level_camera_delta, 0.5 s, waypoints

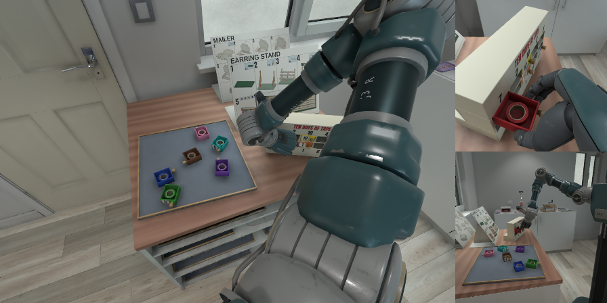R 174 497 487, 4 86 51, 100 0 -7, 43, tips 15 17 125, 24 75 125, 7 75 125, -10 43 56, -22 42 51. Base. Head -50 48. Camera 1421, 0 74 67, 100 0 0

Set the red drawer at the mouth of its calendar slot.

R497500490500500500485t501522495i499488498m499490498r501500500l501500500 B500500500
